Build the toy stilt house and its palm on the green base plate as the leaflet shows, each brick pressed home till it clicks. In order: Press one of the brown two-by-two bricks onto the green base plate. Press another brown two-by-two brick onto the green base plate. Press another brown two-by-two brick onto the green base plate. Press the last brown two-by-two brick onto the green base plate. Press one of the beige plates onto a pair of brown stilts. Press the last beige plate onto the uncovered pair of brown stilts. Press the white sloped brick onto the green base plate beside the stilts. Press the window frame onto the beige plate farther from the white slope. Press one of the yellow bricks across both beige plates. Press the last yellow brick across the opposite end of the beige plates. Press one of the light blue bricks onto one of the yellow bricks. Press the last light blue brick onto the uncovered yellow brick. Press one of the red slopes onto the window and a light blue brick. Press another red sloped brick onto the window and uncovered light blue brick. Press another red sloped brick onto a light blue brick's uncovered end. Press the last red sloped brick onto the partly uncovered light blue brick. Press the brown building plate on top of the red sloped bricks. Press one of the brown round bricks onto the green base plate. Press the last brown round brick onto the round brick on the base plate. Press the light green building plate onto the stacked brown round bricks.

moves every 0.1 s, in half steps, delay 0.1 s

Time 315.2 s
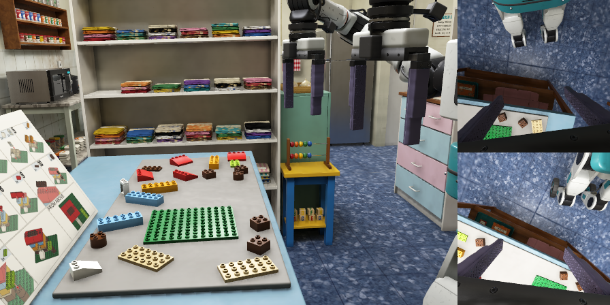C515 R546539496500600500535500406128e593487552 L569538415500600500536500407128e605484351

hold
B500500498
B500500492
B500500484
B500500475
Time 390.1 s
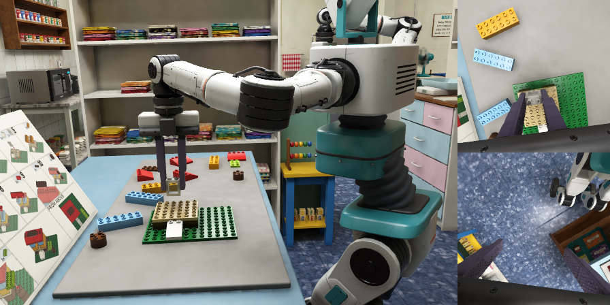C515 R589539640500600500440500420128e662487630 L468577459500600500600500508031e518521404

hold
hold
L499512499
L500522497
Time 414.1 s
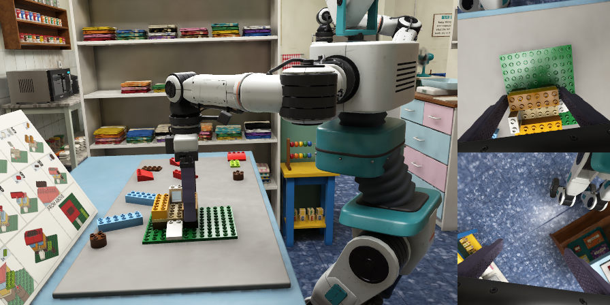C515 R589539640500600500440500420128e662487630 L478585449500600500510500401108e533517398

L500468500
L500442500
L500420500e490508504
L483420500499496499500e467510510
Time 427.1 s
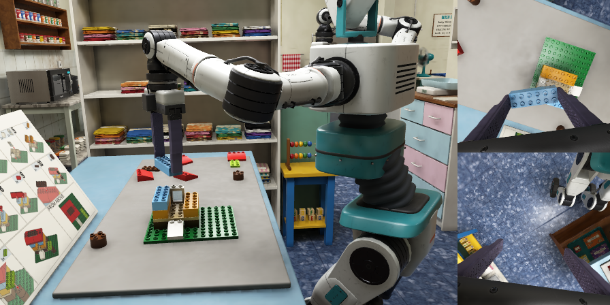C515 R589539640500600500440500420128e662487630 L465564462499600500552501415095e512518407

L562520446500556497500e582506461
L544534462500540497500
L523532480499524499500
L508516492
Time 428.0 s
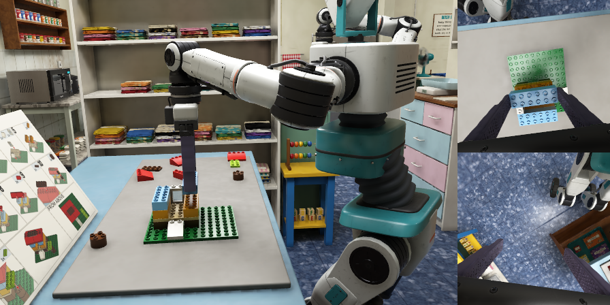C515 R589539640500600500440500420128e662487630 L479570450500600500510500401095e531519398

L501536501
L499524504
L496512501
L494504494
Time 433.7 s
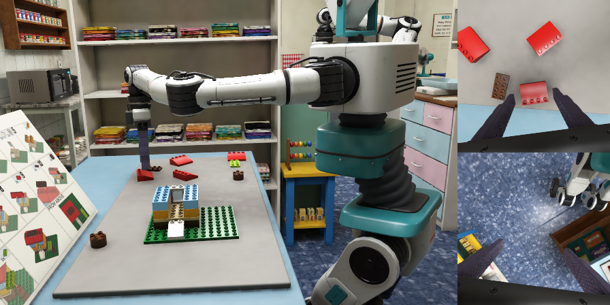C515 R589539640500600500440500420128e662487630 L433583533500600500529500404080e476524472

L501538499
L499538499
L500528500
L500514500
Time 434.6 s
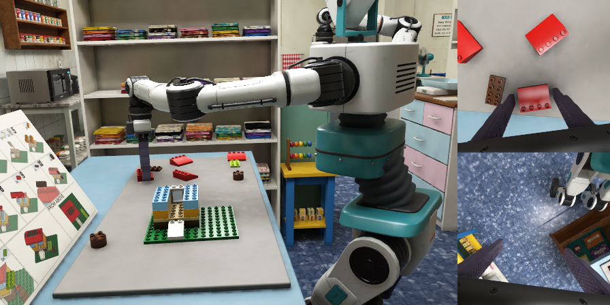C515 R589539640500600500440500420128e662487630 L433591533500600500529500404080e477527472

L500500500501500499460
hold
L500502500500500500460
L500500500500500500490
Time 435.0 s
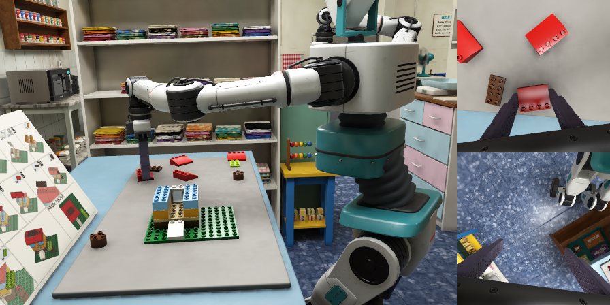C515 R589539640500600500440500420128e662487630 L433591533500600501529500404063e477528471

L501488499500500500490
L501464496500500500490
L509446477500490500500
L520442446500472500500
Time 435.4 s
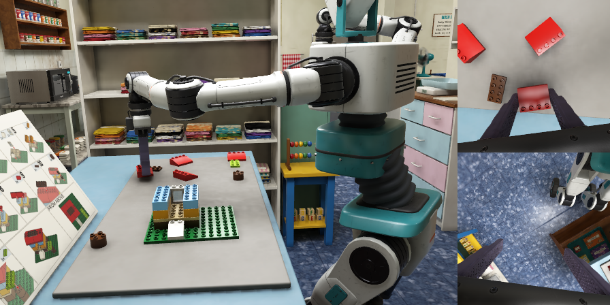C515 R589539640500600500440500420128e662487630 L433588532500600500529500404063e476526471

L530450419500460500500
L534458407500454497500
L537466404500450497500
L538472402499448499500
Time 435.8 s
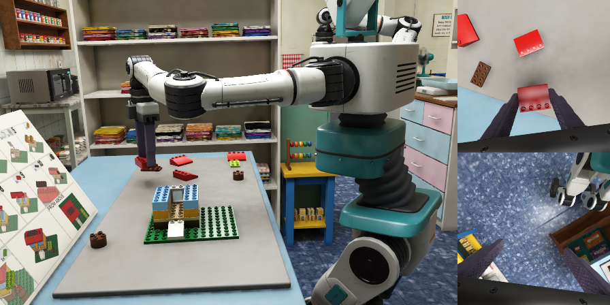C515 R589539640500600500440500420128e662487630 L440576514499600501557501418063e479523454

L538476400499448499500
L537478401500448497500
L537478401500448497500
L538478400500450497500
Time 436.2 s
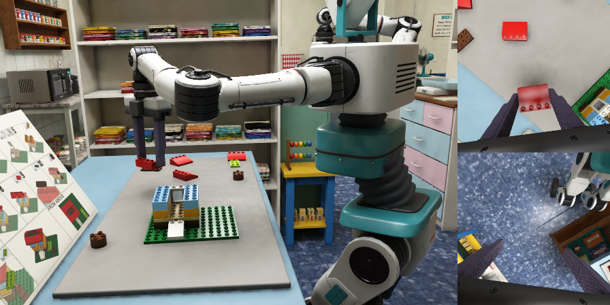C515 R589539640500600500440500420128e662487630 L448570493499600501584501446063e487521434

L538480400500450497500
L537482398499450499500
L537488401499450499500
L537494401500450497500
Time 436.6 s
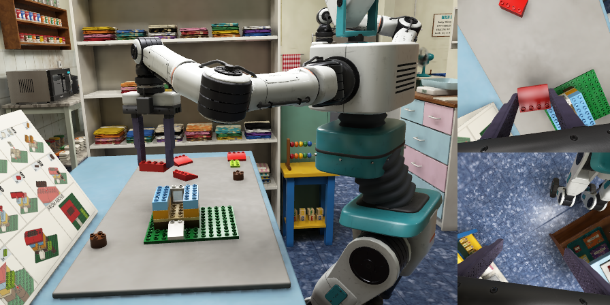C515 R589539640500600500440500420128e662487630 L456566471499600500598501481063e500519416

L531508415500458497500
L521524442499470499500
L511526469499482499500e527504482
L504514487e513506493
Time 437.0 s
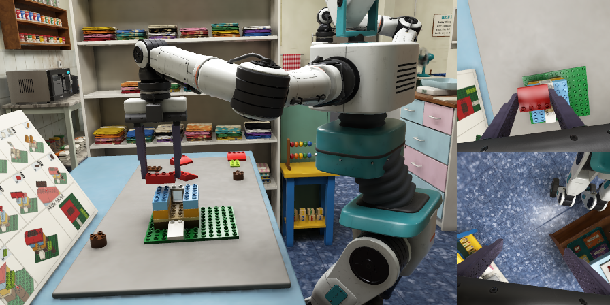C515 R589539640500600500440500420128e662487630 L462569455500600500600500509063e515516405

hold
hold
hold
hold
L499512501
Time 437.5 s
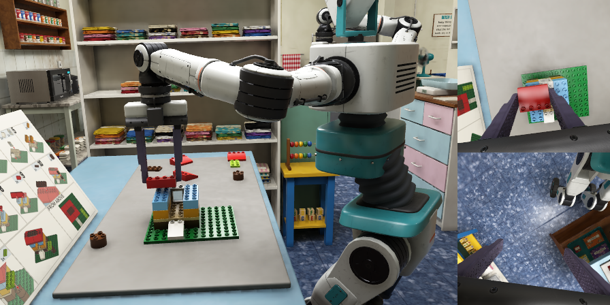C515 R589539640500600500440500420128e662487630 L462570454500600500599500510063e517517405

L500522503
L500518497
L500506494
L499504499
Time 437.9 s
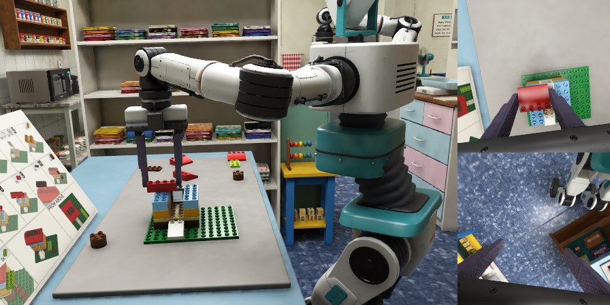C515 R589539640500600500440500420128e662487630 L462572455500600500599500510063e517517404

L499502504
L501502501
L503502497
L501506499
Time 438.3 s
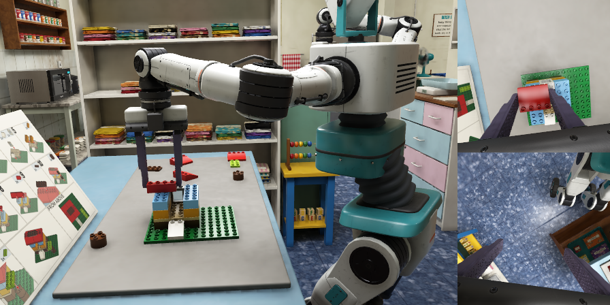C515 R589539640500600500440500420128e662487630 L462573454500600500599500510063e517517404

L500510500
L500522500
L500532500
L500528500
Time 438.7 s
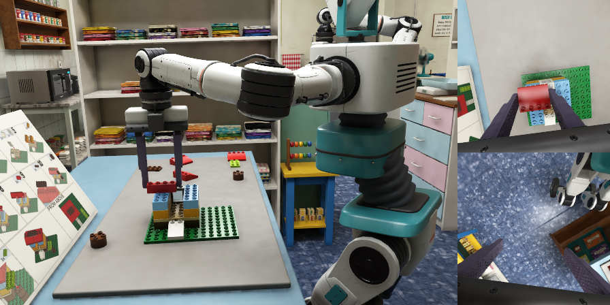C515 R589539640500600500440500420128e662487630 L462573454500600500599500510063e517517404

L500524500
L500514500
L500504500
hold
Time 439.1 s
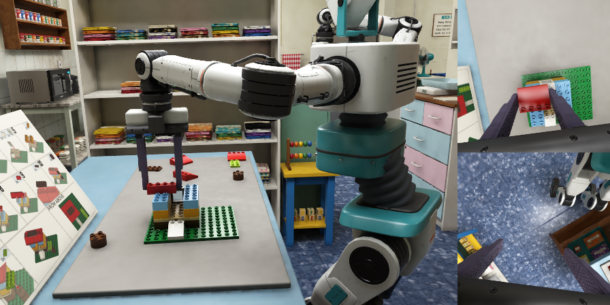C515 R589539640500600500440500420128e662487630 L462574454500600500599500510063e518517404

L500502500
hold
hold
L500502500500500500513
hold
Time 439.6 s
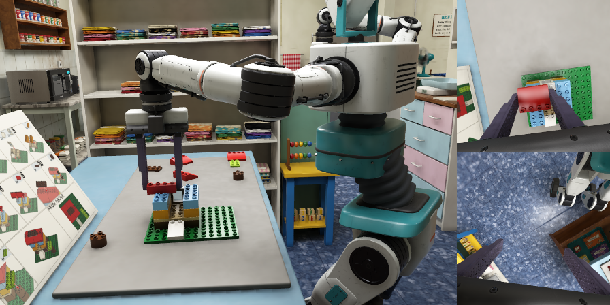C515 R589539640500600500440500420128e662487630 L462574454500600500599500510063e518517404

hold
hold
L500486500
L499462501
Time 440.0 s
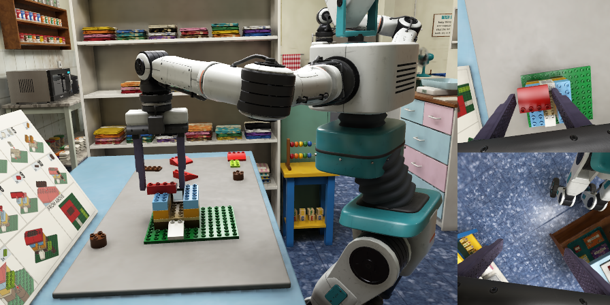C515 R589539640500600500440500420128e662487630 L462574454500600500599500510076e518517404

L499450524500496500500
L500456562499488499500
L498476592499480499500
L497500605500474500500
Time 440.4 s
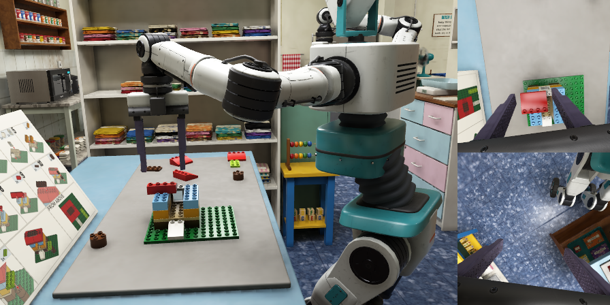C515 R589539640500600500440500420128e662487630 L462565461500600500599500514076e512517407

L497516607500472500500
L498524609500470500500
L498526609500470500500
L497528607501472501500e442508572
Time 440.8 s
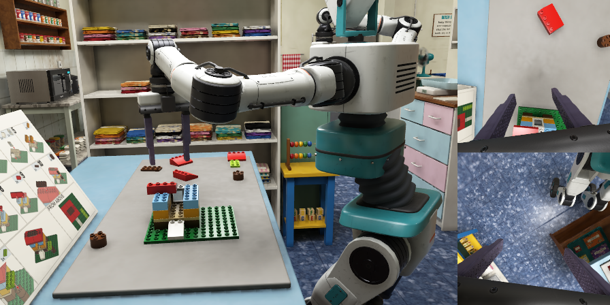C515 R589539640500600500440500420128e662487630 L462568487500600499593500537076e496520421

L498530606501472501500e449506576
L498530606501470501500
L498532606503470500500
L498536603501472501500
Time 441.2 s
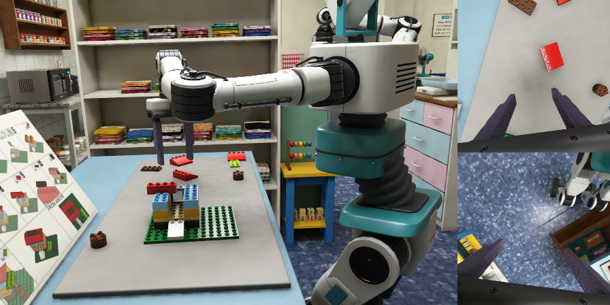C515 R589539640500600500440500420128e662487630 L461575510500600499582500557076e484522438

L498538589501476501500
L498536566501480501500
L497528540501488501500
L500514517
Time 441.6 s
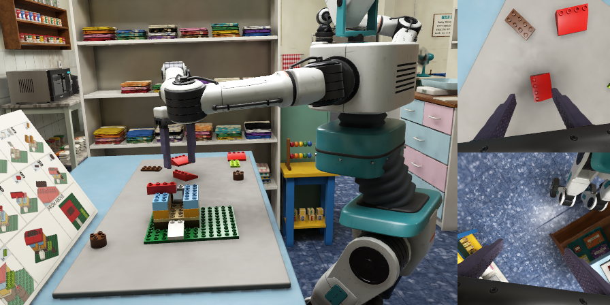C515 R589539640500600500440500420128e662487630 L461582528500600499571500570076e479526455

L500502503
hold
hold
L499510499500498500460
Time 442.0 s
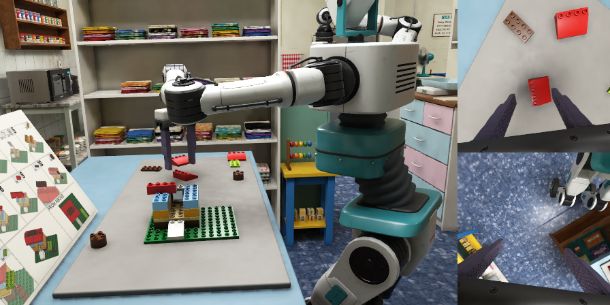C515 R589539640500600500440500420128e662487630 L461583529500600500571500570076e478526456

L499522499500498500460
L499522499500498500460
L500516500
L500510500500500500460
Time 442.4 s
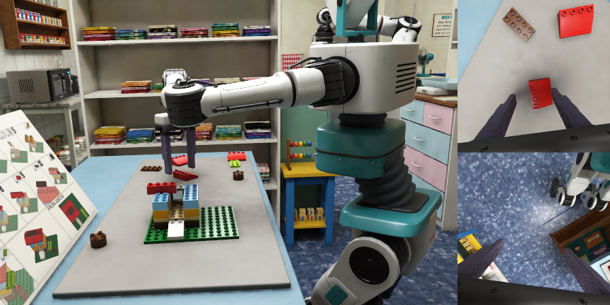C515 R589539640500600500440500420128e662487630 L461587529500600500570500571075e478528456

L500504500500500500473
hold
hold
hold
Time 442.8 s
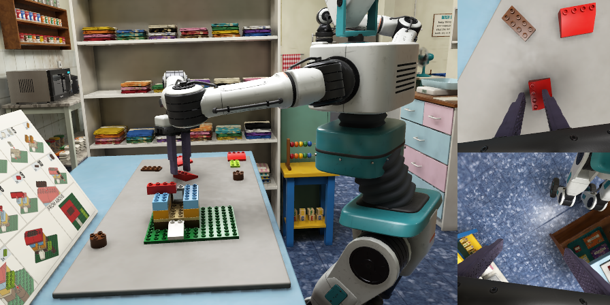C515 R589539640500600500440500420128e662487630 L461588528500600500570500571028e478528456

hold
hold
L500500500500500500474
hold
hold
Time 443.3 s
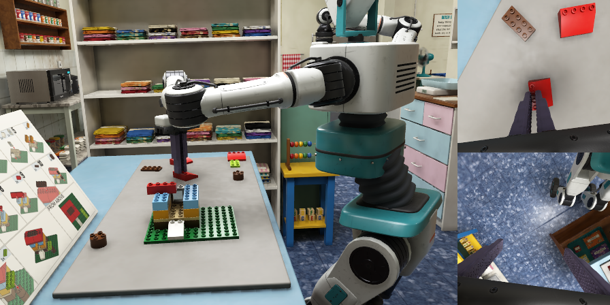C515 R589539640500600500440500420128e662487630 L461588529500600500570500571009e478528456

hold
L500488497
L501464496
L504446479500494500500
L511442449500484500500
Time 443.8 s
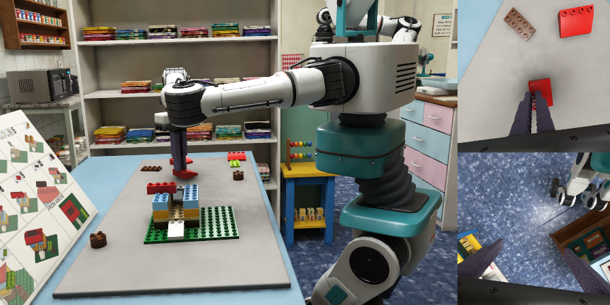C515 R589539640500600500440500420128e662487630 L461584528500600500570500571009e478527456

L517446424501476499500
L521454411500470497500
L524460405499468499500
L526466404499468499500
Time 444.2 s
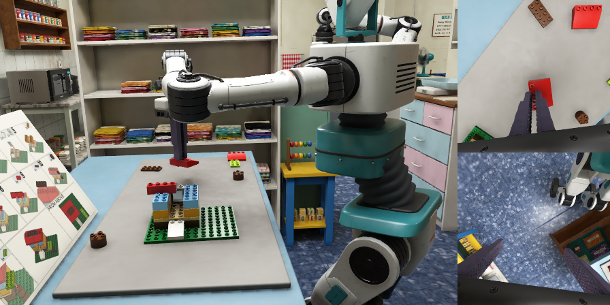C515 R589539640500600500440500420128e662487630 L464573513499600501557500582009e483523442

L524470402499468499500
L523472401497466497500
L523472401499466499500
L524472402499468499500
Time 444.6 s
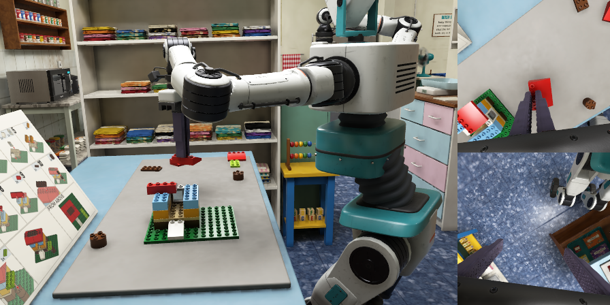C515 R589539640500600500440500420128e662487630 L469566492499600500535500594009e493520424

L524472402499468499500
L523476401499468499500
L523482401499468499500e581498442
L524490400499468499500
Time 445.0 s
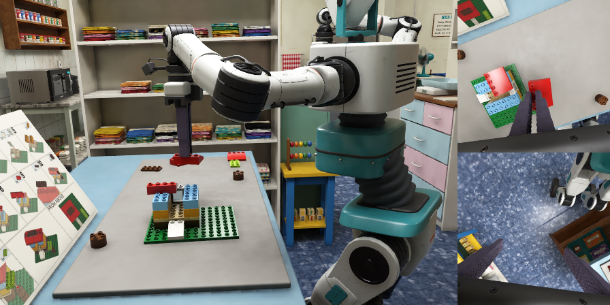C515 R589539640500600500440500420128e662487630 L474560471499600500511500599009e510517409

L521504417499472499500
L516520442499482499500e568482472
L507524467500490500500e547476485
L501512487
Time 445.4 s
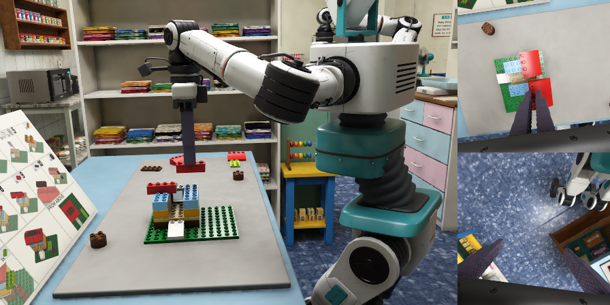C515 R589539640500600500440500420128e662487630 L479560454500600500493500600009e527516400

hold
hold
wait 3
L500500503
hold
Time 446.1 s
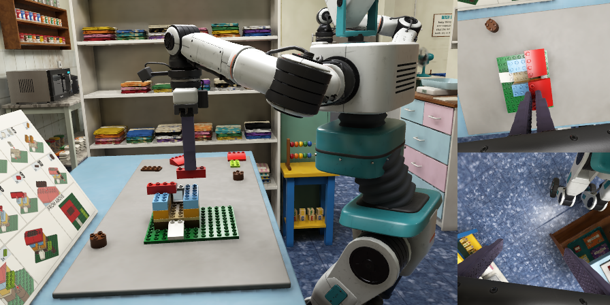C515 R589539640500600500440500420128e662487630 L479562451500600500490500599009e530514399

hold
hold
L500522497
L497540497500498500500
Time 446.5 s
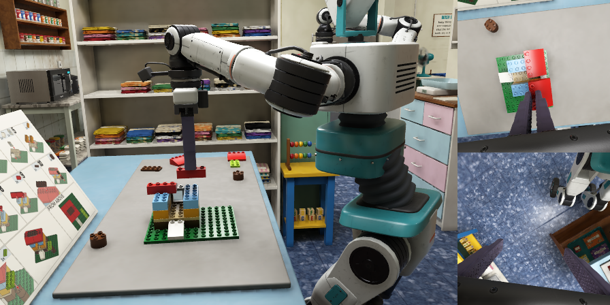C515 R589539640500600500440500420128e662487630 L479563452500600500490500599009e529514399

L497536500
L497524503
L497512500
L497504494
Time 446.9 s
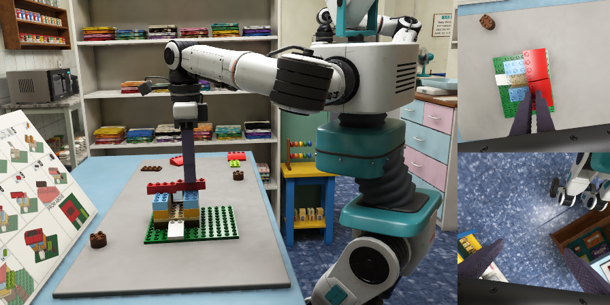C515 R589539640500600500440500420128e662487630 L479569452500600500489500599009e531513399

L497504492
L500504494
L500504497
L500506500
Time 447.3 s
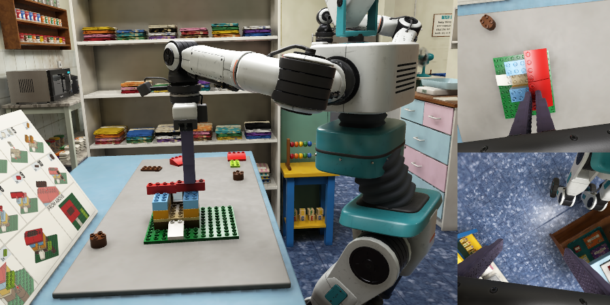C515 R589539640500600500440500420128e662487630 L478570451500600501489499599009e532513399

L499504501
L499502501
hold
hold
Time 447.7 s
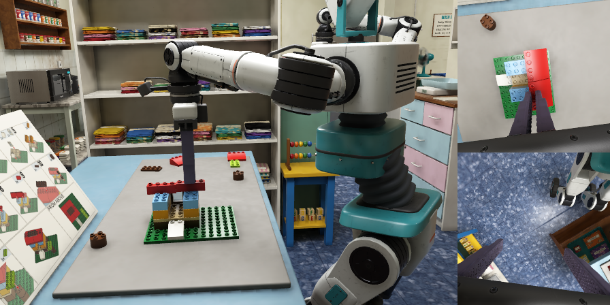C515 R589539640500600500440500420128e662487630 L478570451500600500489500599009e531513399

L500500500500500500521
hold
hold
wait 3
L500502500
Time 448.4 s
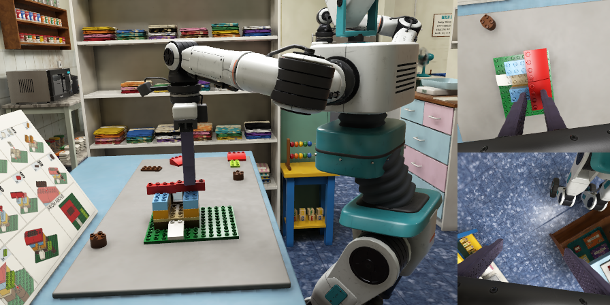C515 R589539640500600500440500420128e662487630 L478570451500600500489500599030e531513399

L500506500
L501510499
L501520499
L501532499
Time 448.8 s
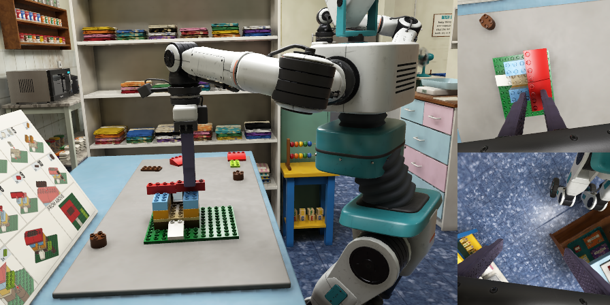C515 R589539640500600500440500420128e662487630 L478571451499600501489499599030e532513399

L500532500
L501526499
L501510499
L501496499e493506501
